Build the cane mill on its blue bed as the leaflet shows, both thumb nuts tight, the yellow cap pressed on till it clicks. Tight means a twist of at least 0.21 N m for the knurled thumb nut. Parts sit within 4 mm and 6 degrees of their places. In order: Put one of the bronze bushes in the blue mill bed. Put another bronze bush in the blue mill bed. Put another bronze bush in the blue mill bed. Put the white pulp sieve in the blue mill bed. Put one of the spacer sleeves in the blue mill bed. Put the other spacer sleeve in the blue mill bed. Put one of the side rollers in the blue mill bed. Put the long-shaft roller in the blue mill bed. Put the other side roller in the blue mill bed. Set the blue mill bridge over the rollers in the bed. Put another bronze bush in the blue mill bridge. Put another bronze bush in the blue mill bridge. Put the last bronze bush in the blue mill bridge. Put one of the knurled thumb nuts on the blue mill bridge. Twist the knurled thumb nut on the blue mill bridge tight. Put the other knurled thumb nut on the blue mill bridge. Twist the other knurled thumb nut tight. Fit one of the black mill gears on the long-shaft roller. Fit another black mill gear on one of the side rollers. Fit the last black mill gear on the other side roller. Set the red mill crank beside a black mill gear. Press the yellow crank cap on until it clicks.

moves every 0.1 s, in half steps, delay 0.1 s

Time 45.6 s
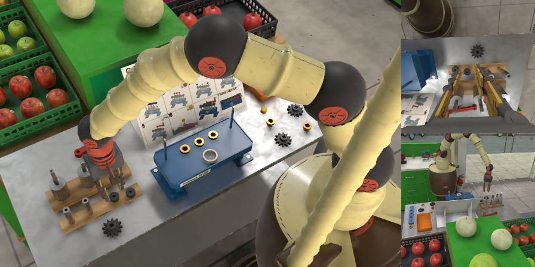C553 R445770406501600500415501448038e513623392

R407508495
R434514497
R463518499
R485512500
R498502499
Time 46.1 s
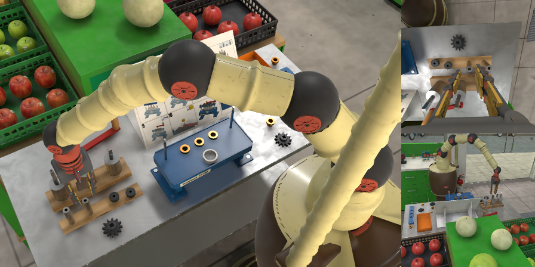C553 R423775404501600500415501448038e502636391

hold
hold
hold
R502514499
R503530497
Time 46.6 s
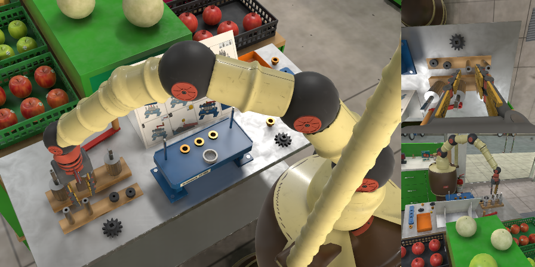C553 R423776404500600500415500448038e502637391

R505538497
R502534499
R504532499
R504528499
R502514499
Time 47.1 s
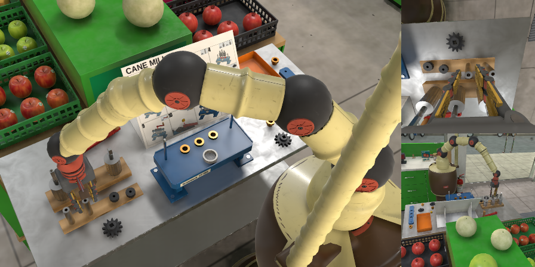C553 R423786404500600500415500448038e499643391

hold
hold
R504496499500500500462
hold
hold
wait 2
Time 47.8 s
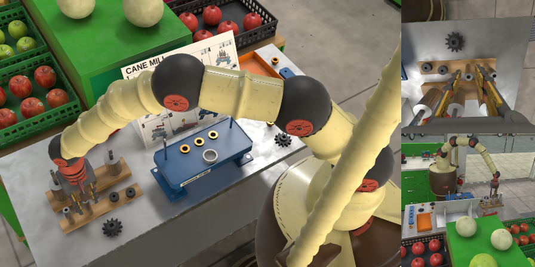C553 R423788403500600500415500448038e498645391

hold
hold
hold
hold
hold
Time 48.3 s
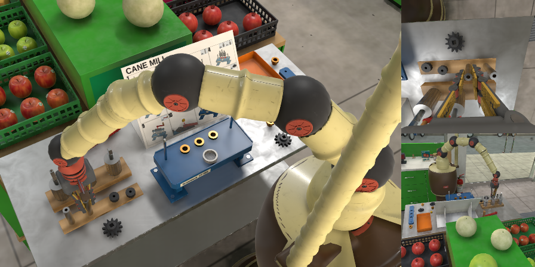C553 R423788403500600500415500448018e498645391

hold
hold
R502464501
R506430502
R522406511
R541406523
